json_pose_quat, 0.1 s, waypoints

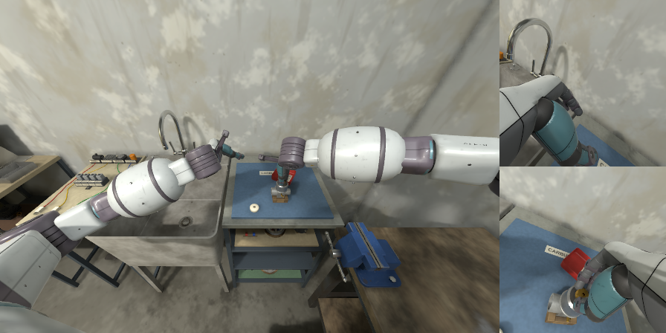R 730 2 139, 0 0 -100, 100 -7 0, 14, tips 23 41 153, 34 75 154, 8 77 155. L 736 227 252, 68 -46 -57, -56 -83 1, 44, tips 22 -14 153, 22 -101 154, 8 -54 93. Camera 162 20 654, 76 18 -62, 23 -97 0
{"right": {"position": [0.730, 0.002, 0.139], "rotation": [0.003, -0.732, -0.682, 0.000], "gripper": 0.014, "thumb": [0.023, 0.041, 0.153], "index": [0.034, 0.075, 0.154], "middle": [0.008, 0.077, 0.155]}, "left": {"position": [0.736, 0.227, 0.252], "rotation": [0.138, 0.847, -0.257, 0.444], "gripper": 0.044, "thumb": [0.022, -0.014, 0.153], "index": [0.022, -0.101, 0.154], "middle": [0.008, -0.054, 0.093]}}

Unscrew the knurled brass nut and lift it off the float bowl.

{"right": {"position": [0.732, 0.002, 0.139], "rotation": [0.003, -0.695, -0.719, 0.000], "gripper": 0.000, "thumb": [0.023, 0.067, 0.143], "index": [0.032, 0.061, 0.150], "middle": [0.008, 0.063, 0.149]}, "left": {"position": [0.736, 0.226, 0.254], "rotation": [0.137, 0.847, -0.256, 0.446], "gripper": 0.043, "thumb": [0.022, -0.013, 0.153], "index": [0.022, -0.102, 0.155], "middle": [0.008, -0.055, 0.093]}}
